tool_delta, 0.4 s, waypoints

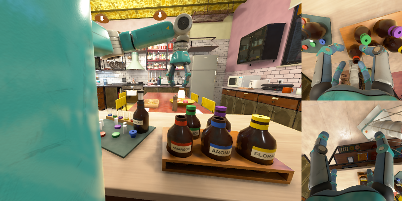R 350 -11 -229, 0 100 0, -51 0 86, 126, tips 0 -73 123, 72 0 123, 0 72 123, -72 0 123. L 120 17 437, 0 100 0, 92 0 40, 51, tips 0 32 123, 32 0 123, 0 -32 123, -32 0 123. Base. Head 59 12. Camera 293, 0 20 98, 100 0 0

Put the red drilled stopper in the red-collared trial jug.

R500500500500500500500t500500500i500500500m500500500r500500500 L585376510500500500501t500500500i500500500m500500500r500500500 B500500500
